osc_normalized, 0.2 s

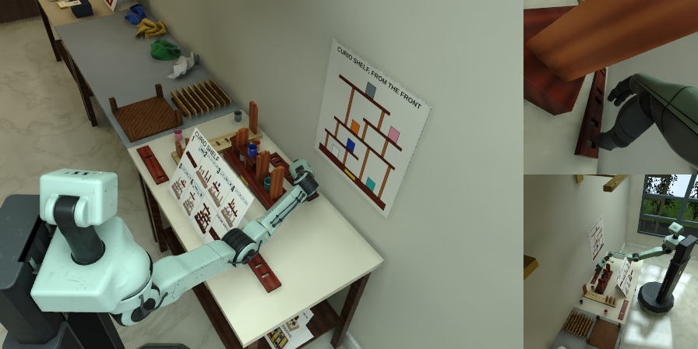R 595 701 828, 40 36 -84, -38 90 21, 80, tips 20 7 149, 31 106 150, 8 106 150, -13 48 80. Base. Camera 363 -513 2111, 3 70 -72, 100 -1 4

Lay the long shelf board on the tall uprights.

[0.011, 0.003, -0.046, 0.000, 0.000, 0.000, -0.39, 0.000, 0.000, 0.000, 0.000, 0.000, 0.000, 0.000, 0.000, 0.000, 0.000, 0.000, 0.000, 0.000, 0.000, 0.000]
